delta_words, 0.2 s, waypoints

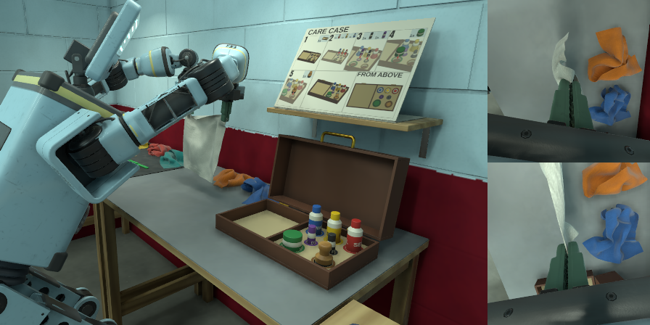R -64 165 1270, -13 98 14, 74 0 67, 2. L -214 163 1440, 2 100 -1, 95 -2 32, 2. Base. Camera 477, 1 25 97, 100 -3 0

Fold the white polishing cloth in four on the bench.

R right 18 down 2 away 5 tipaway 0 close 2 L right 9 down 3 away 16 ccw 1 tipleft 1 close 2 B500500500
